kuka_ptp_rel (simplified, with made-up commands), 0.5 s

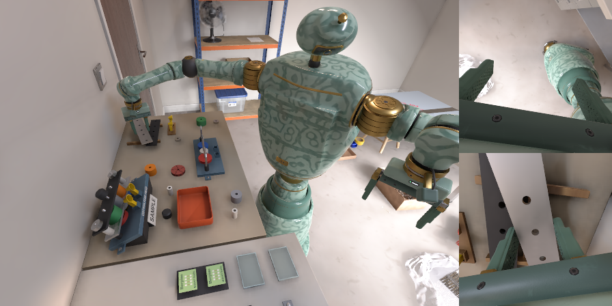R joints 95 74 -94 70 123 -102 -45, 468 -583 947, -1 -1 -100, 96 -29 -1, 48. L joints 85 92 -54 134 157 -135 95, 301 380 1087, 0 0 -100, 0 -100 0, 110. Torso joints 314. Base. Camera 824 312 1528, -57 -52 -63, -69 73 2

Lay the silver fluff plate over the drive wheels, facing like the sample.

R: PTP_REL {A1 3.90, A2 2.84, A3 -2.35, A4 11.61, A5 0.16, A6 -1.60, A7 -11.53}
R: GRIP(37.7)
L: PTP_REL {A1 0.11, A2 0.01, A3 0.15, A4 -0.02, A5 0.34, A6 -0.26, A7 0.20}
SET_torso({t1 -0.9})
